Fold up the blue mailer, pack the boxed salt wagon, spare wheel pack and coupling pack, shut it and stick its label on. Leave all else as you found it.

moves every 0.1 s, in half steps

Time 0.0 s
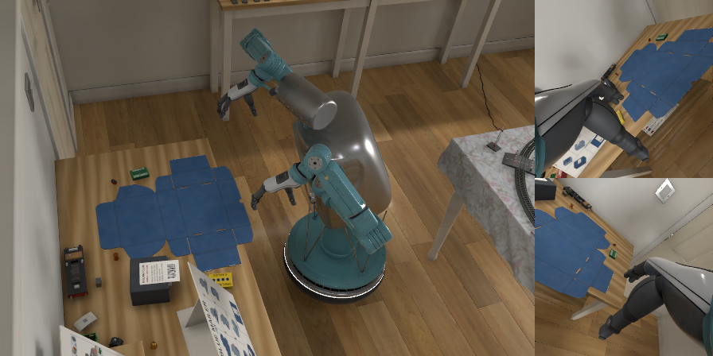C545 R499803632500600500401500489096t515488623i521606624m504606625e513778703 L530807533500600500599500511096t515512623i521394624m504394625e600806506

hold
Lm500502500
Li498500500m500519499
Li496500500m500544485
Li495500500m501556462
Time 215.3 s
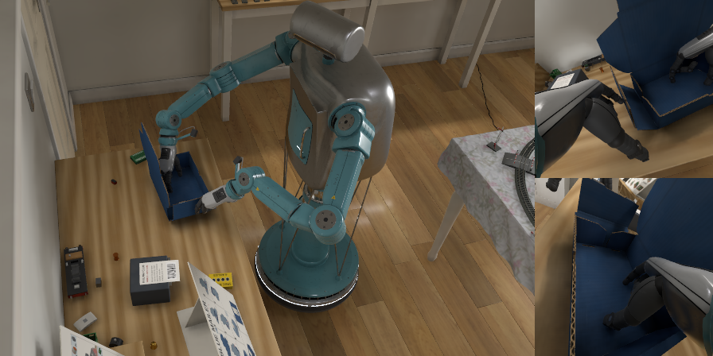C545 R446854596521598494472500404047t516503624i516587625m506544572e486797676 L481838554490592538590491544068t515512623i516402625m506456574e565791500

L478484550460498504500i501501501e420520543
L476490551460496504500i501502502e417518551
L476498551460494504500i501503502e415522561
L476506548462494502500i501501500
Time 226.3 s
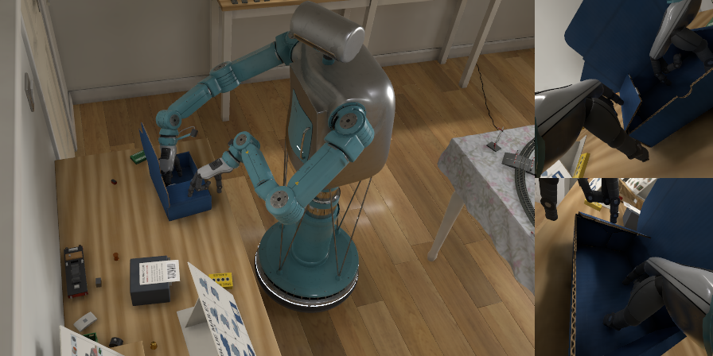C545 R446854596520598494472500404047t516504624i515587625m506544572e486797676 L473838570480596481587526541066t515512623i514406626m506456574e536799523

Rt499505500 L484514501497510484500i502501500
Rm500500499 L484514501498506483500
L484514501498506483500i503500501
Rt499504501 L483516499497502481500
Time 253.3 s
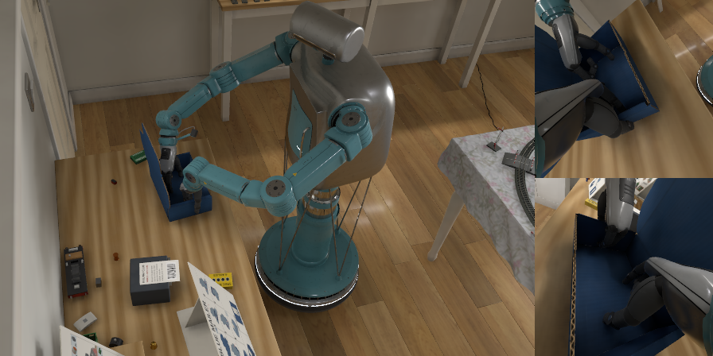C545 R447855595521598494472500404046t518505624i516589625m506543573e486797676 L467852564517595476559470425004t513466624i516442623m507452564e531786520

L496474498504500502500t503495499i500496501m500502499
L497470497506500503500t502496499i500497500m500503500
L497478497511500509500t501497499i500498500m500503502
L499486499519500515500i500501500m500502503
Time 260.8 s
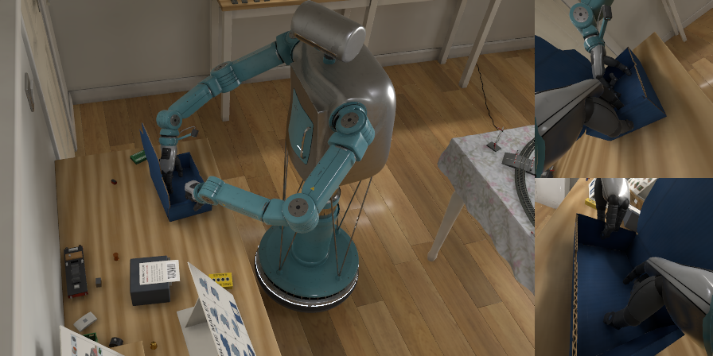C545 R447855596521598494472500404046t517506624i516590625m506543573e486797675 L467847563491599506561510421000t512464624i517445622m507454561e546791509

L501542499
Lt505483494
hold
hold
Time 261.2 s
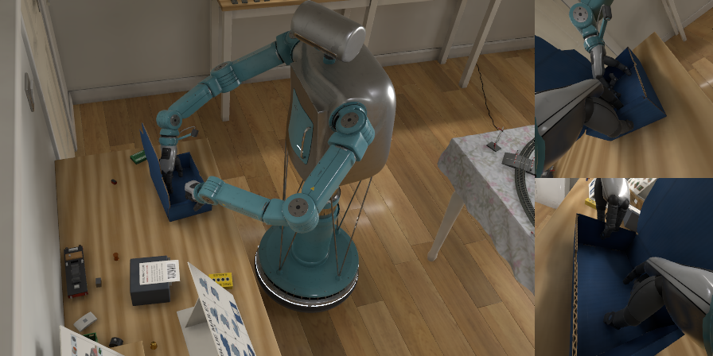C545 R447855596521598494472500404046t517506624i516590625m506543573e486797675 L467847563491599506561510421000t512464624i517445622m507454561e546791509

hold
Lt504483495
hold
L501542499500500492500
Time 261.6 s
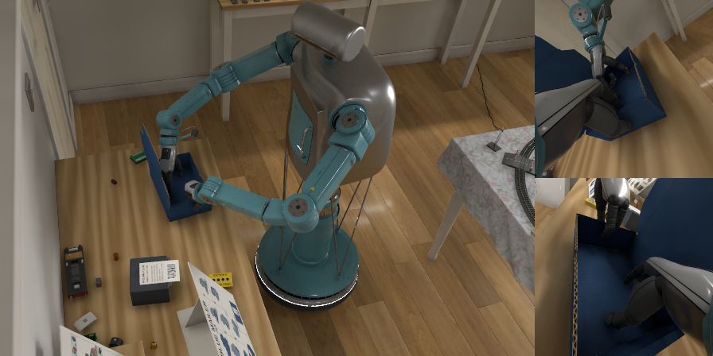C545 R447855596521598494472500404046t517506624i516590625m506543573e486797675 L467847563491599506561510421000t512465624i517445622m507454561e546791509

L500540500496498490500
L500540500495498488500
L500540500495500488500
L500538500495500488500
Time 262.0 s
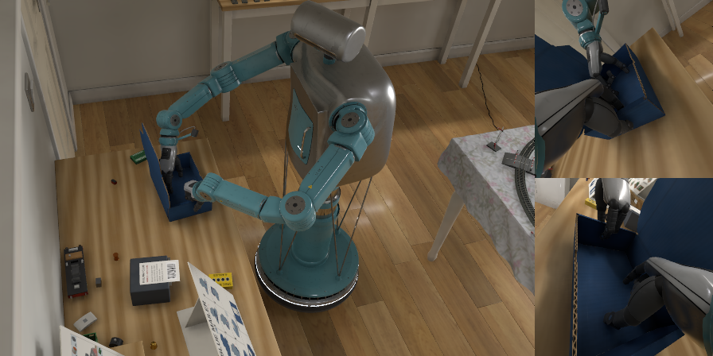C545 R447855596521598494472500404046t517506624i516590625m506543573e486797676 L467848563495600501562503421000t512465624i517445622m507454560e544790510

L499536501495500488500
L499536501496500490500
hold
hold
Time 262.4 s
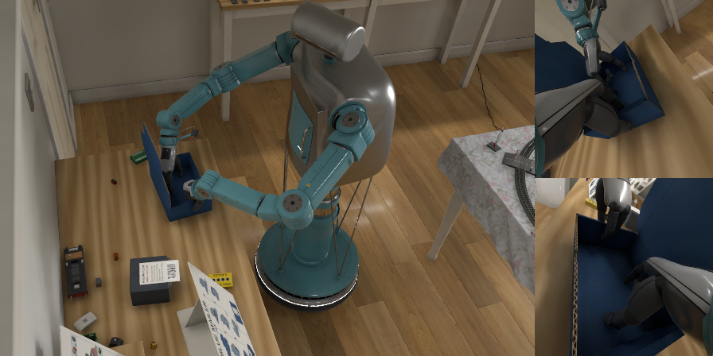C545 R447855596521598494472500404046t517506624i516590625m506543573e486797676 L467848563498600498562500422000t511465624i517445622m507454559e542789511

L501526499t503489497i500501500m500500502
L501520499t501497499i500501500m500500501
L501512499t500501500i500499500
L500504497t500502500i500499500
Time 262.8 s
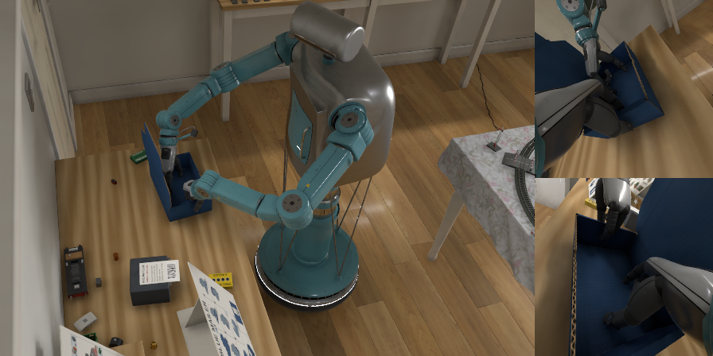C545 R447855595521598494472500404046t518505624i516589625m506543573e486797676 L467848563499600498562499422002t511466624i517444622m507454560e542789511

L500498497t500502500i500498500
L500492497t501503500i500498500
L499488499t502510500i500490501m500501504
R505536512 L497484500t503515500i499479502m500501505
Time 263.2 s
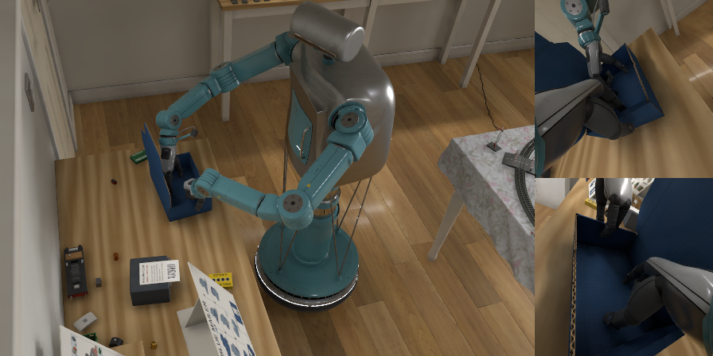C545 R447855595521598494472500404046t518505624i516589625m506543573e486797676 L467846563500600498562499422007t512469624i517440623m507455561e542788510

R507506510 L497468500t503518500i499474502m499503508
R505470509 L496450501t502519500i499476502m499502508
R501434504t498501500i499497501e485472528 L496436504497492497500t501516500i499484501m499501507e489462491
R500412500t499499500m500500501 L498436507495482494500i500493500m500499506
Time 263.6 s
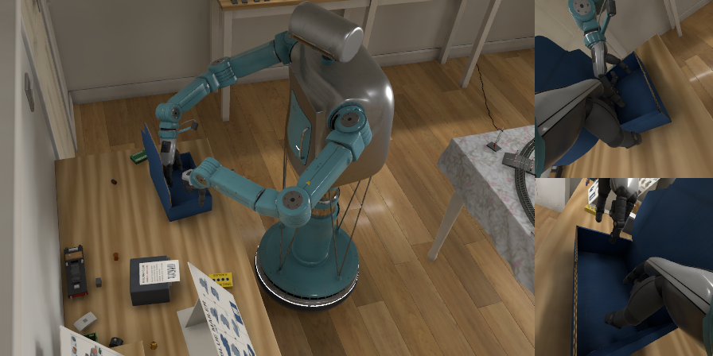C545 R447848597521598494472500404044t516507624i515589625m506543573e484795680 L467836563501600498564498423041t515491624i515411626m506457570e541783508

R501416501 L498460504496486496500i500499500
R500450500t500499500i500499500 Li500502500
R500484500 Li500501500
hold
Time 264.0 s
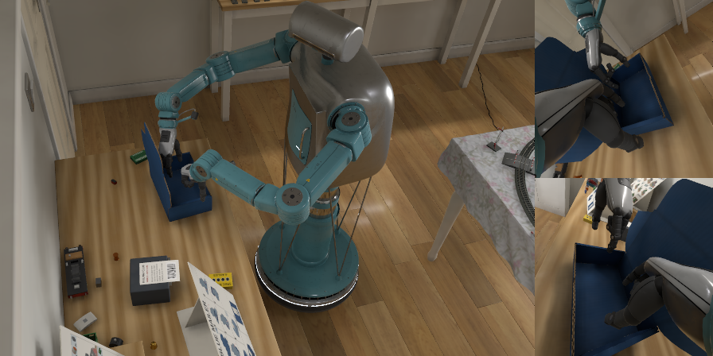C545 R447836597521598494472500404044t515506624i515587626m506543574e482790682 L467830564503600496568495427048t515496624i515411625m506456574e540780508

hold
R500500500 L500500500
Lt500501500i500499500m500500502
Lt500505500i501494500m499499515
Lt500511500i504492501m498481539
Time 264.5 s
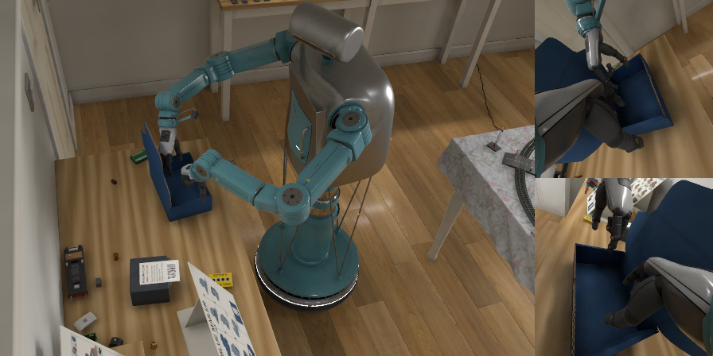C545 R447836597521598494472500404044t515506624i515587626m506543574e482790682 L467830564503600496568495427049t515497624i515409625m506457578e540780508

Lt501514499i505486499m498457547
Lt501512499i505490499m499446536
Li503493498m500458514
Lm500477501
